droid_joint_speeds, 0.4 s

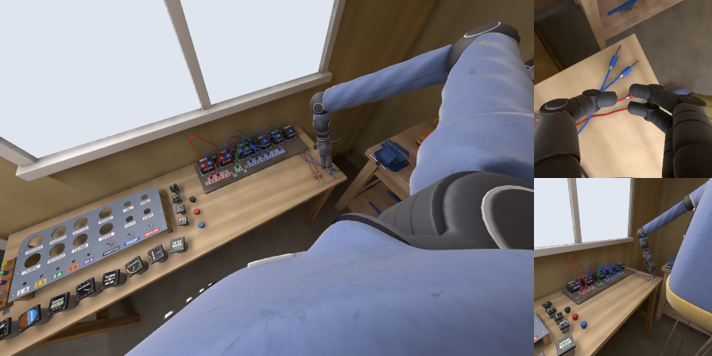R joints 94 62 -129 104 -74 -9 -22, 557 -584 94, -21 -24 -95, -89 45 8, 15, tips 0 -20 158, 15 18 160, -15 18 160. Torso joints 933. Base. Head -24 57. Camera 121 -38 886, 50 -22 -84, -40 -92 0

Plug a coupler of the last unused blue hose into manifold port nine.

[-0.12, -0.02, -0.14, -0.15, 0.09, -0.04, -0.08, 0.90, 0.000, 0.000, 0.000, 0.000, 0.000, 0.000, 0.000, 0.000, 0.000, -0.039, 0.000, 0.000, 0.002, 0.00, 0.00]
